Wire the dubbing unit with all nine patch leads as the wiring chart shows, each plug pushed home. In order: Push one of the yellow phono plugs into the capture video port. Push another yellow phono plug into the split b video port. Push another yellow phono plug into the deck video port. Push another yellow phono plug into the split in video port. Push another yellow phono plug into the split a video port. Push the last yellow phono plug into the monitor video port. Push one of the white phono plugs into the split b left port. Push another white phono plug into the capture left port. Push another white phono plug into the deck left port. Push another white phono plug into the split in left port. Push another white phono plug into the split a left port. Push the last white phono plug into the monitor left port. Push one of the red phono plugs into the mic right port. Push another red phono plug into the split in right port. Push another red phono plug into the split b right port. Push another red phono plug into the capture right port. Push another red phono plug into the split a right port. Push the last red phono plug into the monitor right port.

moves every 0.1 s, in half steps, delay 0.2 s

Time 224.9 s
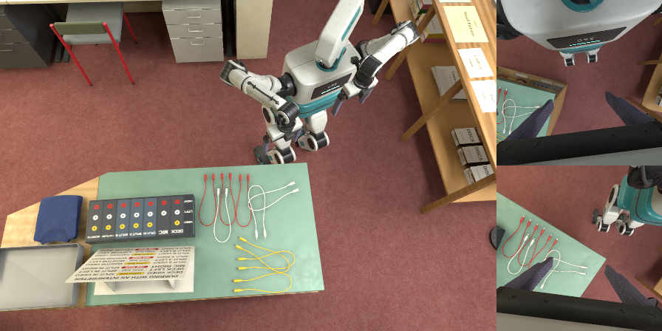C568 R543804401500600500589500545128e494755455 L615793442500600500589500545128e664743496

hold
B500500504
B500500513
B500500526
B500500540
R503500501 L503500501 B500500551
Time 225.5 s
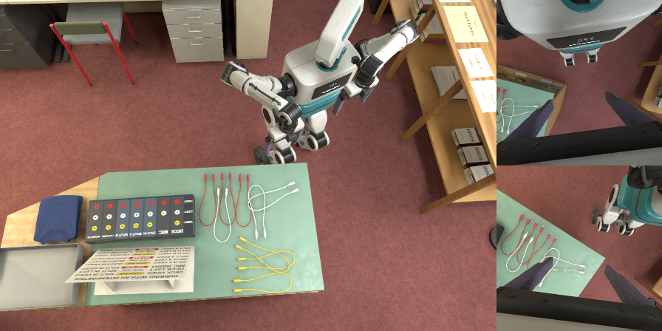C568 R547804399500600500587500548128e496755451 L618793443500600500587500549128e665743499

B500500559
R502500499 B500500566
R502500499 B500500571
B500500572
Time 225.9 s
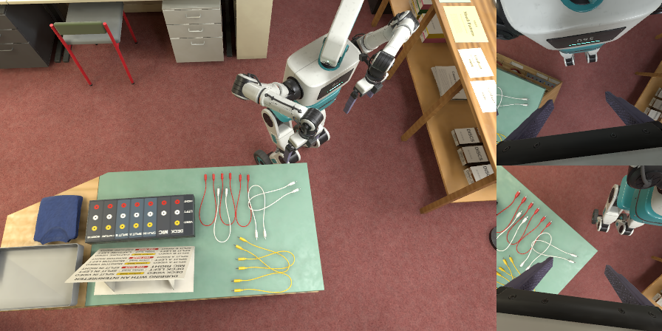C568 R569804393500600500577500563128e509755435 L631793449500600500577500563128e666743513

B500500571
B500500569
B500500563
B500500555
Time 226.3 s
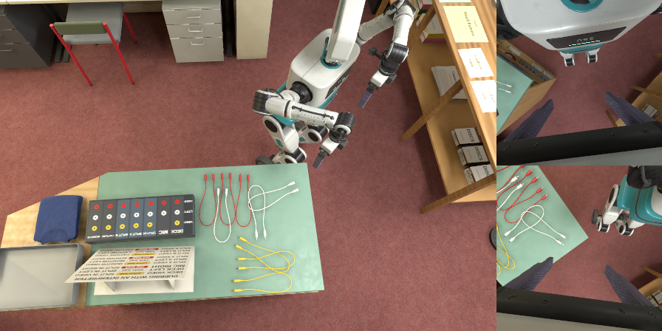C568 R596804391500600500561500579128e529755419 L644793460500600500561500579128e665743530

B500500545
B500500534
R497500499 B500500521
L499500498
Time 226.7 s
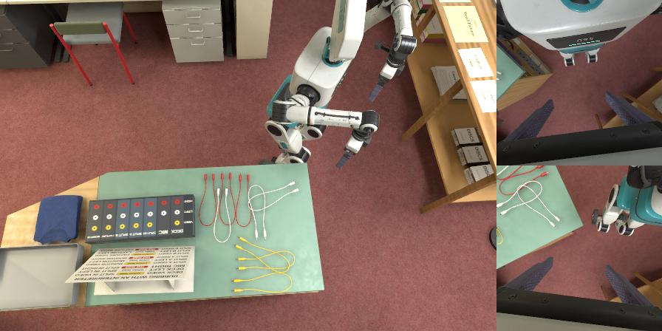C568 R614804393500600500549500587128e544755411 L651793468500600500549500587128e662743540

R497500499 B505500495
B515500484
B526499474
B536499465
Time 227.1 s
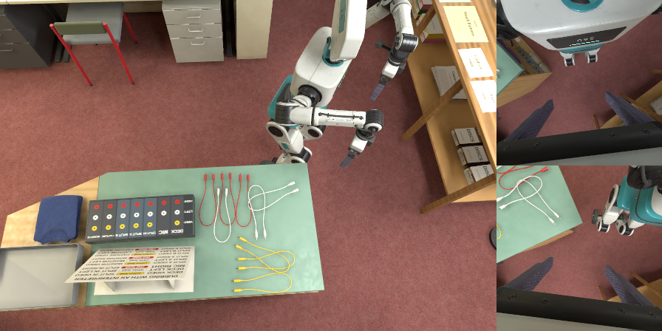C568 R615803391500600500551500586128e545755410 L654793465500600500551500586128e664743538

R501502497 L501502497 B545498456
B552498448
L501500497 B558497442
R499502498 L501500497 B562497438
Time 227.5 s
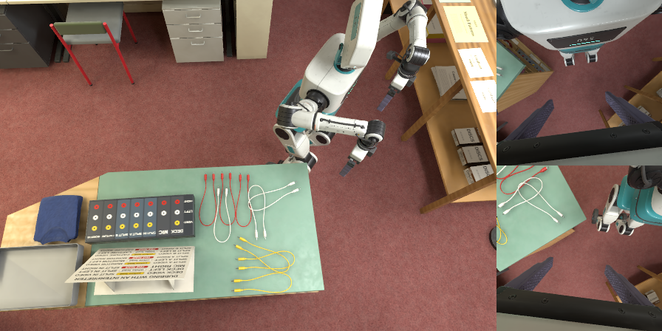C568 R615804379500600500561500579128e547755407 L662793448500600500561500579128e683743518

B564496435
B564496435
B563496436
B561496439
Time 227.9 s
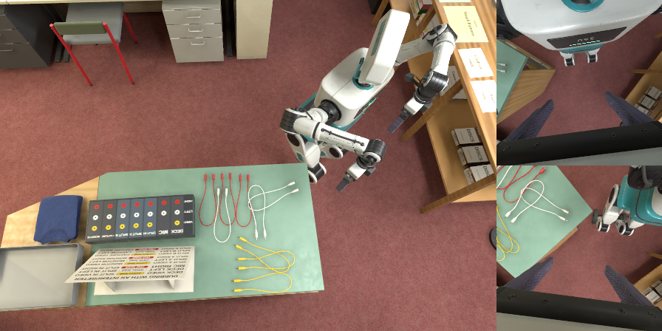C568 R611804361500600500576500565128e550755401 L671793418500600500576500566128e705743483

B556497443
B550498449
B542498457
B533498466
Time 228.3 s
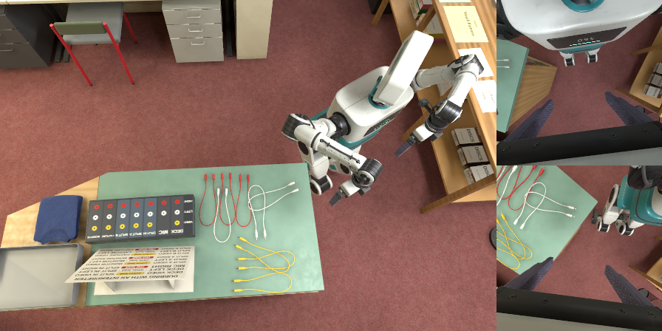C568 R605804345500600500586500551128e552755396 L674793391500600500586500551128e719743449

R500498500 B524499476
B514500486
L502500503
hold
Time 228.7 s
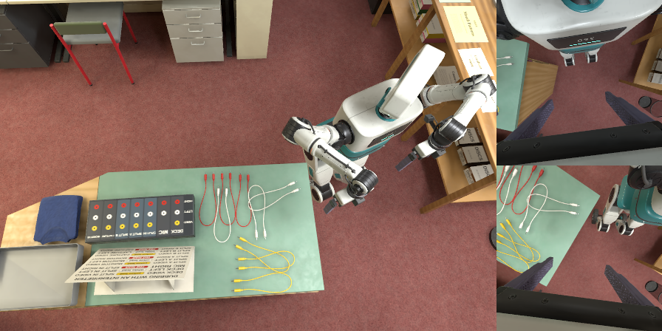C568 R601804338500600500590500544128e552755393 L674793378500600500590500544128e723743433

R499500503
hold
hold
hold
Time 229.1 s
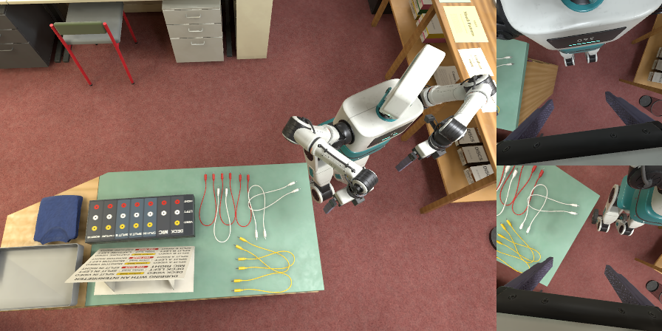C568 R601804339500600500590500544128e552755393 L674793379500600500590500544128e723743433

hold
R500496500 L500496500
R500486500e500486500 L500486500e500486500
R500470500e500468500 L500470500e500468500
R500460500e500458500 L500460500e500458500
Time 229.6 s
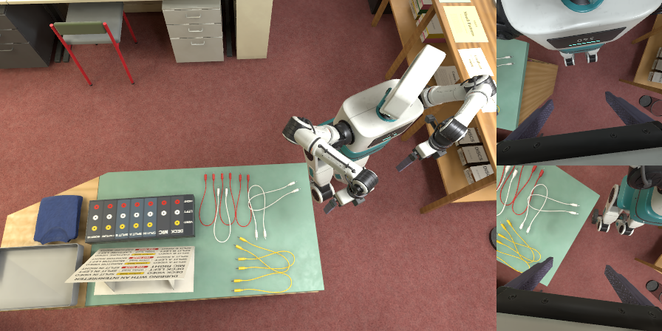C568 R601801339500600500590500544128e553754393 L674790379500600500590500544128e723742433

R500460500e500458500 L500460500e500458500
R500468500e499466498 L500468500e502464499
R500482500e497482499 L500482500e502480499
hold
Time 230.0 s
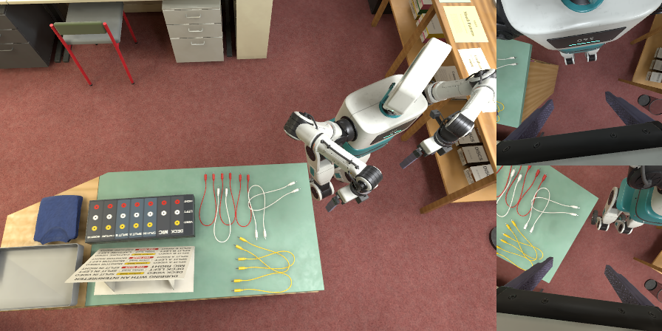C568 R601794339500600500590500544128e552745393 L674783379500600500590500544128e723733433

hold
hold
hold
hold
L501502497498498501500
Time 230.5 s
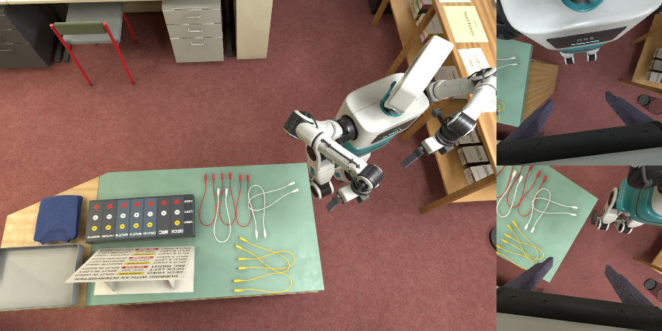C568 R601793339500600500590500544128e552744393 L674782379500600500590500544128e723733433

L501506494496492505500
L503510491493482507500e529508500
L507514488492476510500e543514496
L506516484488470515500e552516499
L504516481487464520500e562520502
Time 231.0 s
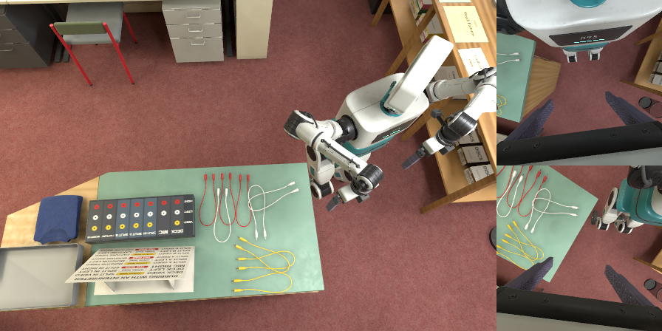C568 R601793339500600500590500544128e552744393 L674784378496600496585506552128e729734433

L501516480486460526500e570528504
L499514481484456530500e575534508
L496508483484454534500e577538511
L494502487486454540500e578544516
